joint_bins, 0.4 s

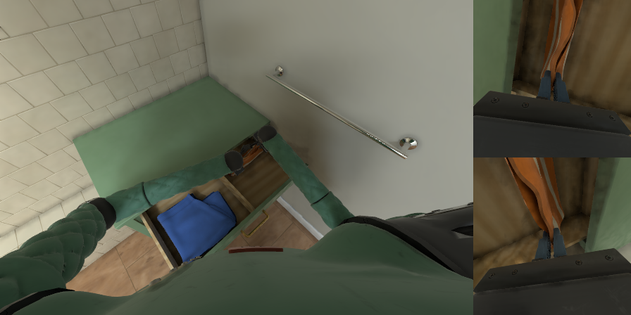R joints 7 24 -19 104 12 -81 -94, 717 -280 793, 41 -6 -91, 82 47 34, 7. L joints 38 20 -80 104 16 -79 17, 620 -110 793, 44 -11 -89, -81 -47 -35, 7. Torso joints 860. Base. Camera 132 -18 1607, 55 -12 -83, -21 -98 0

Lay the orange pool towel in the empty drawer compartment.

111 131 135 131 130 151 128 12 121 122 119 125 106 126 136 12 128 128 128 128
